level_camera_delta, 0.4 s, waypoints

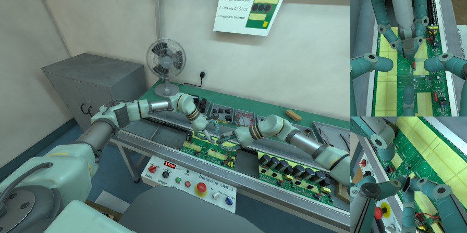R 239 539 389, -70 70 15, 69 71 -14, 2, tips 0 -12 147, 6 4 146, -6 4 146. L 197 520 406, 65 72 -26, -2 -32 -95, 48, tips 0 32 134, 28 -16 133, -28 -16 133. Base. Head 22 42. Camera 670, 2 68 73, 100 -3 0

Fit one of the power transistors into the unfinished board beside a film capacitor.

R489488494511461474498t499517491i492491494m513485489 L447494475543536507490t500493499i496502499m504501499 B500500500 E500500
